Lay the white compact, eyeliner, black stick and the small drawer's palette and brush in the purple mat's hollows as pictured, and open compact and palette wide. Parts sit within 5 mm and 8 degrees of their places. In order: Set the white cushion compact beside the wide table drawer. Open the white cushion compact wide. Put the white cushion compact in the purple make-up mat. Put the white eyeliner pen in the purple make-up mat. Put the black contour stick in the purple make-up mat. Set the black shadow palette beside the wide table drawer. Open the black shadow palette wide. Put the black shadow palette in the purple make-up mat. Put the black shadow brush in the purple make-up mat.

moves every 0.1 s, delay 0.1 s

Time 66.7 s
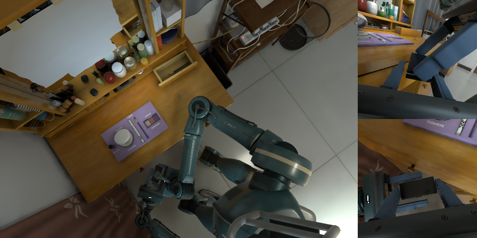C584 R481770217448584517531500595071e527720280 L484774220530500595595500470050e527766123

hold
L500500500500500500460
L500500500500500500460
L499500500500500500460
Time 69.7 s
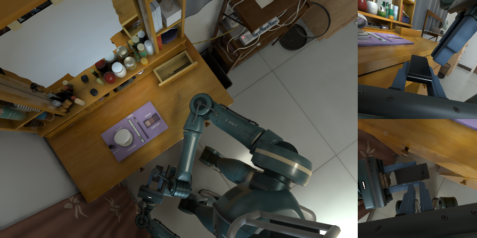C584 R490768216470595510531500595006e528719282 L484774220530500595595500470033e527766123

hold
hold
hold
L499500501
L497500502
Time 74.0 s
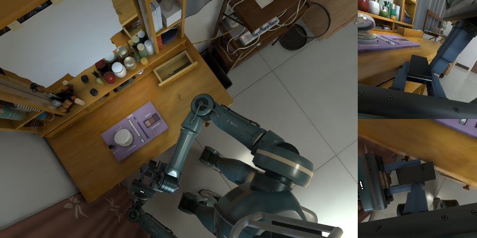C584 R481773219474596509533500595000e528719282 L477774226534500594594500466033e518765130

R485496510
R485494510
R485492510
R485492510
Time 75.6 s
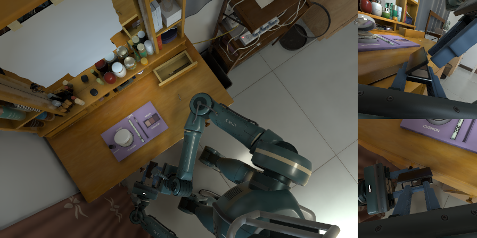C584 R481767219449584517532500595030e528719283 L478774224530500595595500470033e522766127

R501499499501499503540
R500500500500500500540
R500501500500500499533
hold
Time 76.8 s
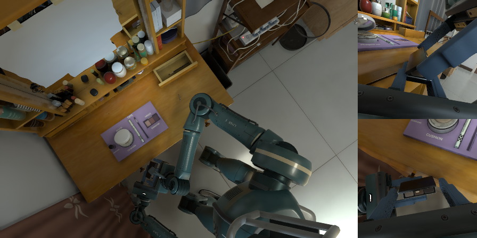C584 R476769221446582518531500595085e528718283 L478774224530500595595500470033e522766127

hold
hold
R501500500500500500481
hold
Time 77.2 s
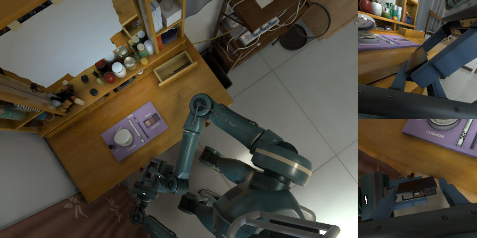C584 R475771221446582517531500595085e528719283 L478774224530500595595500470033e522766127

hold
hold
R500500500
hold
R500500500500500500492
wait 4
L500500500500500500513
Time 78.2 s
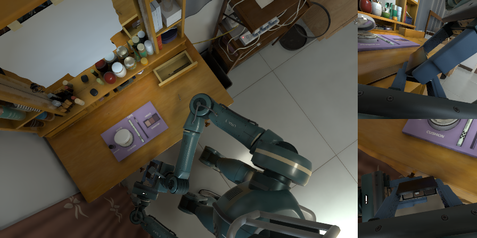C584 R475771221446582517531500595071e528719283 L478774224530500595595500470033e522766127

hold
hold
hold
R500492500 L499503495
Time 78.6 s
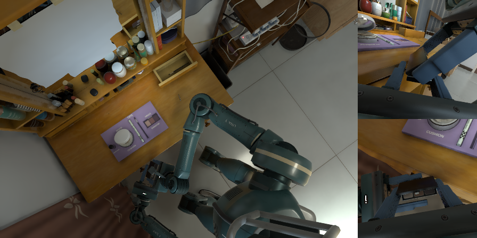C584 R476771221446582517531500595071e528719283 L478774224530500595595500470046e522766127

R500480500 L498507488
R499472510500504500500 L498509480500500500509
R499472528500511500500 L499507476
R499479548500519500500 L500504473500500500522
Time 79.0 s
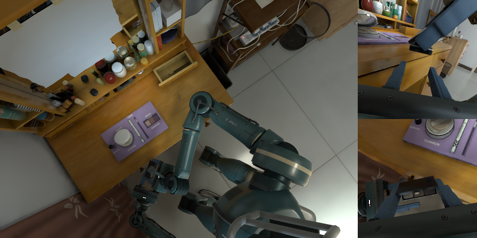C584 R475763224447582519535500594071e528716284 L478776218530500595595500470046e522765125

R499488561501525500500 L501501471
R499496567501527500500 L501497471500500500535
R499500568500527500500e522494522 L501494474e507498485
R499504565500523500500 L499490480498498500526
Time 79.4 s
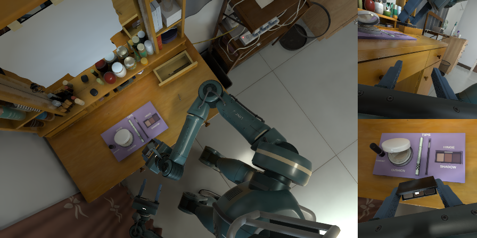C584 R475758249456582537565500576071e535713293 L478776206530500595595500470065e525764117

R499507561500517500500 L495487485494494500500
R499509551500511500500 L491480492488489500500
R499508539501507500500 L485470499483483500500
R500505523501504500500 L481462504480479500500e496491478
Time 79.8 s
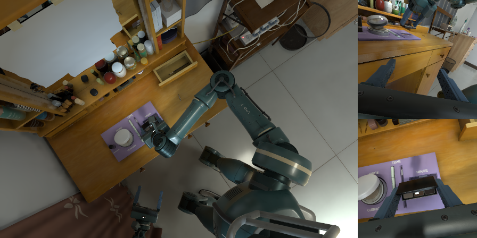C584 R474761272466583545580501560071e545711301 L475770201519512597598497481086e528763109

R500503510 L479458506479478500500e485492486
R500501502500501500500 L480457506479478500500e474495499
L479457505479477500500e464498513
L481463503482479500500
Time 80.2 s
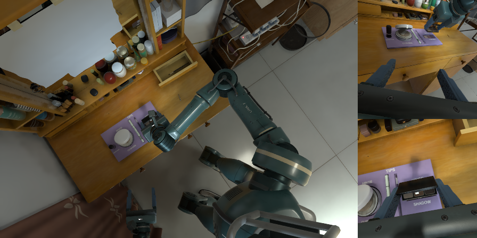C584 R474762277468582547582500557071e547711303 L467753203490542590599496513086e523759103

L484470502486483500500
L490482501491489499500
L495492500
L499499500499499500500
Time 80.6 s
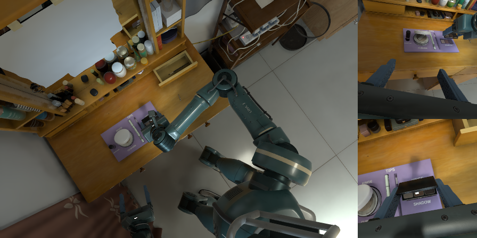C584 R474762277468582547582500557071e547711303 L462742204472557577594500534086e508759112

hold
hold
R500508500
R499516499
R500520499
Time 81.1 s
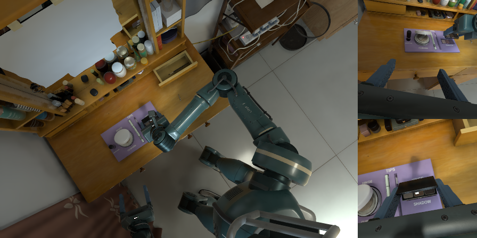C584 R474763277467582547582500557071e547712302 L462742204472557577594500534086e508758112

R500516499
R500512499
R500509500500500500511
R500505500
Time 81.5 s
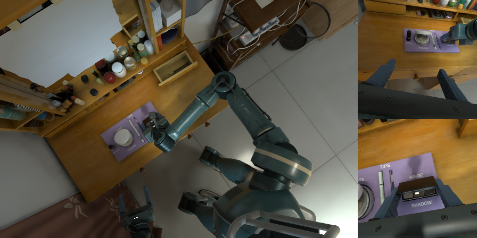C584 R474770276468582547582500557071e547715301 L462742204472557577594500534086e508758112

hold
hold
hold
hold
R502490499
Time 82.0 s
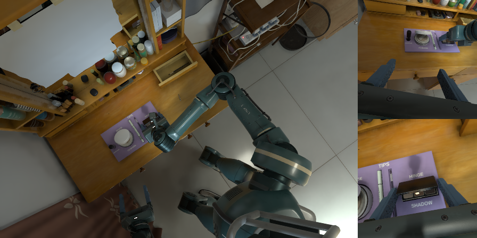C584 R474771276468582547582500557082e547716301 L462742204472557577594500534086e508758112

R505476496
R508461493e499482506
R512456495500498500500
R515464511500487498500
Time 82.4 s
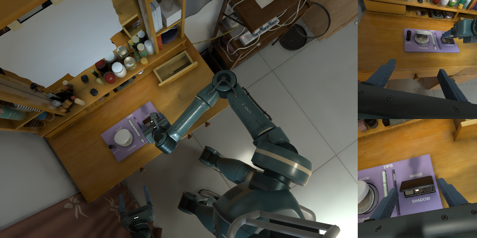C584 R476763275467582547582500557082e547712302 L462742204472557577594500534086e508758112

R517479531499475496500
R519490545499468496500
R520495549499466496500
R520497549499466496500
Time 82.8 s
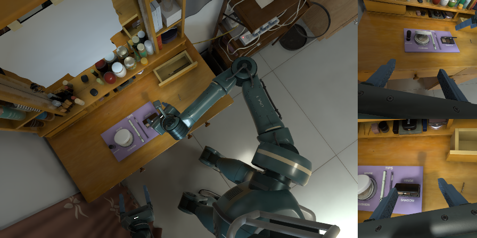C584 R483752285459584535562498579082e565703312 L462742204472557577594500534086e508758112

R520499549499467496488
R519500545500470497500
R517501540500473497477
R515503536500475497500
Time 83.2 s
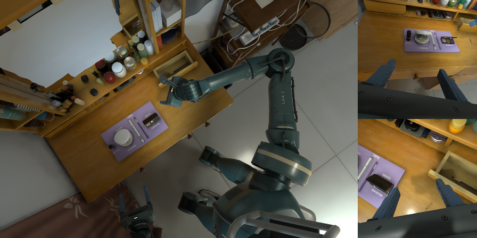C584 R491751305453587513520497598071e590697315 L462742204472557577594500534086e508758112

R515505536500476497480
R516506535500476497500
R517507535500476497481
R517507535500476497500
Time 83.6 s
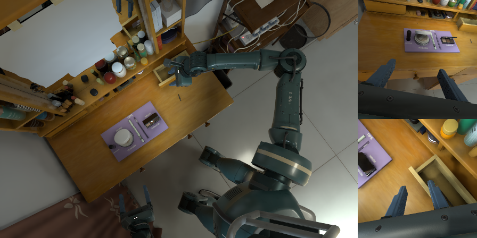C584 R498753320455589496485497599042e597695315 L462742204472557577594500534086e508758112

R516507535500476497486
R513506530500479497500
R511505524500483498500e486499502
R507503513500490499500e492497501
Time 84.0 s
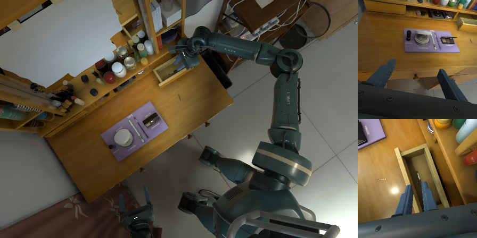C584 R505756334463591481454500589019e594697315 L462742204472557577594500534086e508758112

Re498499500
hold
R500500500
R500501501499500500497
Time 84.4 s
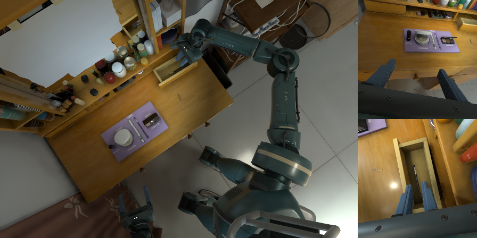C584 R506757337465591478447500585019e592696315 L462742204472557577594500534086e508758112

R503507500495501503500
R506515500491501505500
R507521501493501504500
R503524501
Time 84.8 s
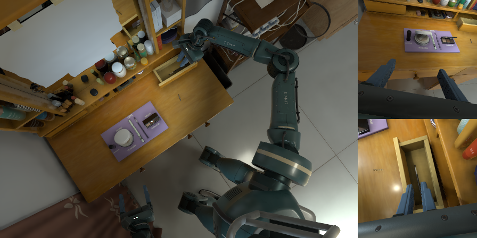C584 R508759338462588472447504585016e592697315 L462742204472557577594500534086e508758112

R501524500
R501522500
R500517500
R500513499
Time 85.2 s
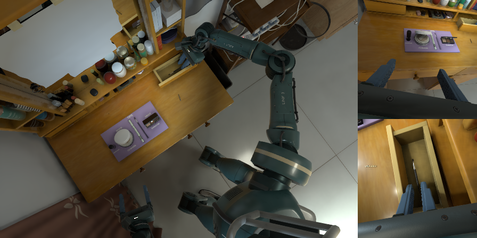C584 R509769338460587470447505585016e591701315 L462742204472557577594500534086e508758112

hold
hold
R500500501
R500500501500500500484
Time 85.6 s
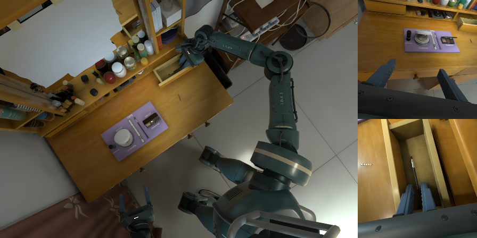C584 R509772338460587470447505585016e590702315 L462742204472557577594500534086e508758112

R500500500
hold
hold
hold
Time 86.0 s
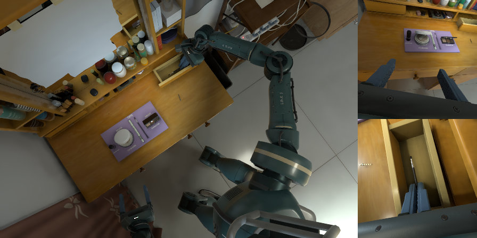C584 R508772338460587470447505585004e590702315 L462742204472557577594500534086e508758112

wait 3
R500487500
R499474499
R497463495500503500500
R492464488499507500500
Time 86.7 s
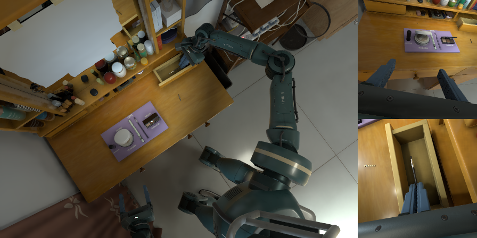C584 R508767338460587470448505585004e592700315 L462742204472557577594500534086e508758112

R484474477500517500500
R477487466500527500500
R474496460499531500500
R474499460499531500500
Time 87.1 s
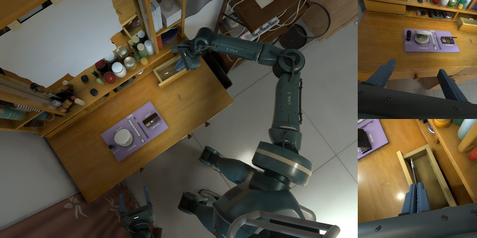C584 R503757329455587480468505595004e597696315 L462742204472557577594500534086e508758112

R474500460499530500500
R475500460499530500500
R475500460499531500500
R474500459500533500500
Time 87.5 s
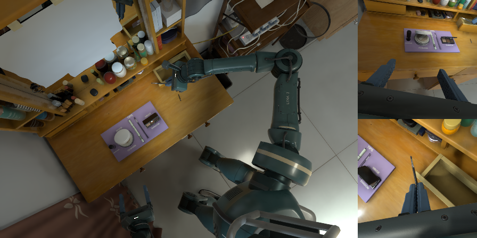C584 R492756312451587501511505599004e593697315 L462742204472557577594500534086e508758112

R473501458500533500500
R473502457500532500500e439512493
R473505456500529500500
R473506455500523500500
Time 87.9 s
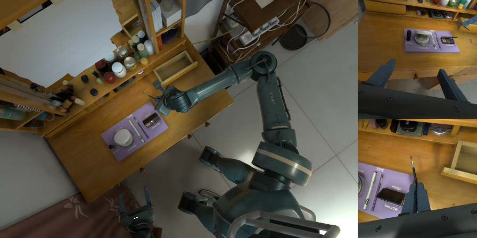C584 R481757294456587522553505585004e573702314 L462742204472557577594500534086e508758112

R474509454499518500500
R474510454499516500500
R477510459500514500500
R482508468500511500500
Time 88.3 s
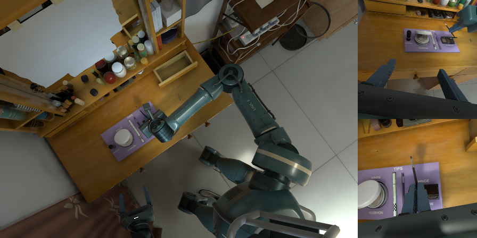C584 R470760275464587534575505566004e548708304 L462742204472557577594500534086e508759112

R488505479500507500500
hold
R499501498
hold
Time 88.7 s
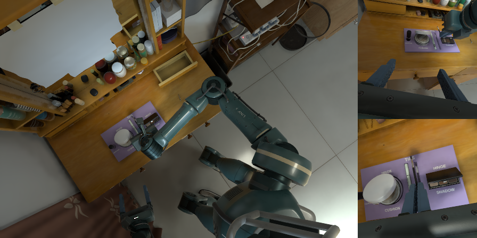C584 R464762265468587538582505557004e537711296 L462742204472557577594500534086e508759112

hold
R501508499500502501500
R502516498500503501500
R502519498
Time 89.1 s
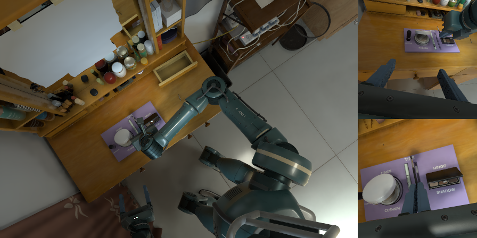C584 R465763265468587538583506556004e537712296 L462742204472557577594500534086e508759112

R501515499500501500500
R500512500
R500509500500500500510
R500505500
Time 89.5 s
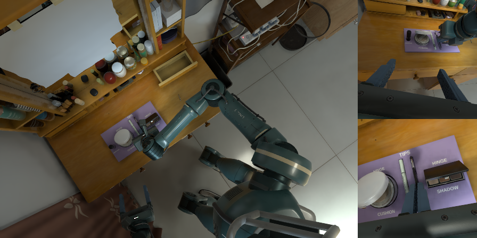C584 R465770265469587539584506554004e537715294 L462742204472557577594500534086e508759112

hold
hold
hold
hold
R502490496e497492501 L507503495505504501500
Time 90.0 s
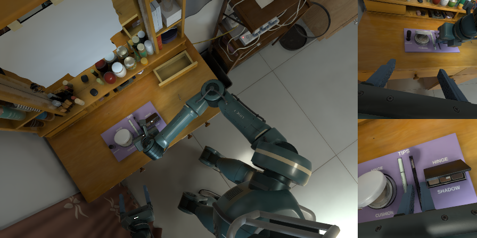C584 R465771265469587539584506554014e537716294 L462742204472557577594500534086e508759112

R504480489500500500497 L516507490511509502500
R506481472 L524511484517514503500
R504490457501500500496 L527511481520515504500
R485492457504499500500 L523510482518512504500
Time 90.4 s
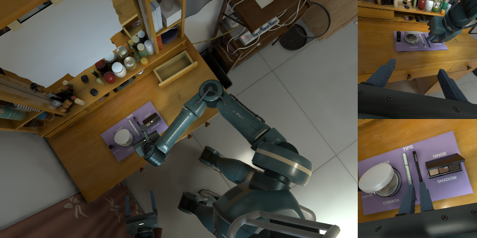C584 R467765257469587539584506554007e535713293 L469745199483542589598499520086e519758102

R466490466508498500495 L517507487514509503500
R463498481508498500500 L509503494
R471508494506498500500
R480511506 L501499501500501500500
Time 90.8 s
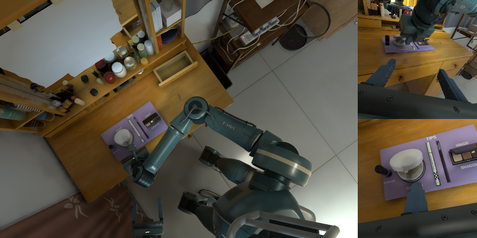C584 R455764245468583546583500556000e522713278 L475747194491526596600500510086e532755092

R487507512
R490498514
R491490515
R489483516
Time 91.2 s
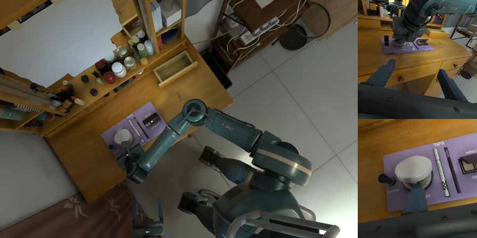C584 R450765250467582547582500557000e521713276 L475747195491526596600500509086e532755092

R488482518
R486484521
R485488522
R484494523
